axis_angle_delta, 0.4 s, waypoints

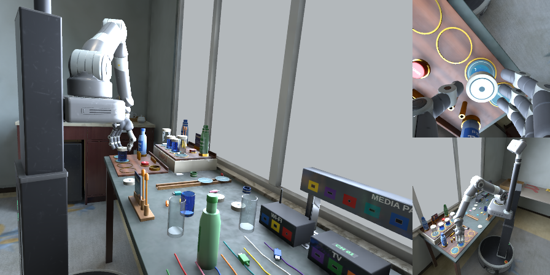R 368 447 107, -1 2 -100, -52 85 3, 64, tips 0 -44 176, 30 43 178, 0 43 178, -30 43 178. Base. Camera -201 -937 421, 66 73 -15, 75 -66 8

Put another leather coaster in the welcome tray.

position: 0.2 -2.8 3.0; rotation: 0.56 -0.21 0.80 0.5; gripper: 9.1; thumb: 0.0 -1.3 0.0; index: 0.0 1.3 0.0; middle: 0.0 1.3 0.0; ring: 0.0 1.3 0.0
base: 0.0 0.0 -0.1
